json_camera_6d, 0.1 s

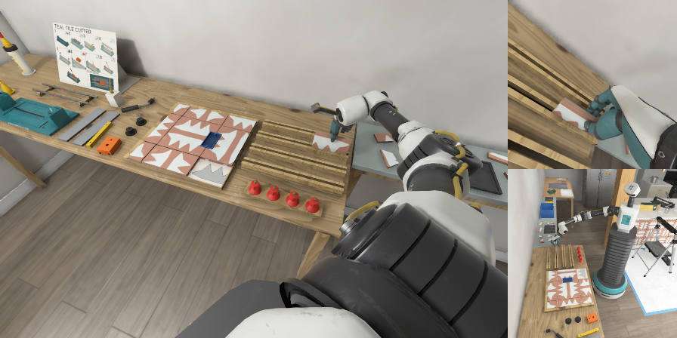R 307 -125 899, 0 64 77, 34 -72 60, 10, tips 15 34 124, 24 58 126, 6 59 125, -10 40 66, -22 39 60. Base. Head -40 50. Camera 706, 0 -64 -77
{"arm": {"position": [0.307, -0.125, 0.899], "rotation": [-0.941, -0.258, 0.220, 0.340, -0.724, 0.601], "gripper": 0.010, "thumb": [0.015, 0.034, 0.124], "index": [0.024, 0.058, 0.126], "middle": [0.006, 0.059, 0.125], "ring": [-0.010, 0.040, 0.066], "little": [-0.022, 0.039, 0.060]}, "base": [0.000, 0.000, 0.000], "head": [-0.698, 0.871]}

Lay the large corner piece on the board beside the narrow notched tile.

{"arm": {"position": [0.307, -0.125, 0.900], "rotation": [-0.940, -0.259, 0.221, 0.340, -0.723, 0.601], "gripper": 0.000, "thumb": [0.015, 0.037, 0.124], "index": [0.023, 0.051, 0.125], "middle": [0.006, 0.054, 0.125], "ring": [-0.010, 0.040, 0.066], "little": [-0.021, 0.040, 0.059]}, "base": [0.000, 0.000, 0.000], "head": [-0.698, 0.871]}
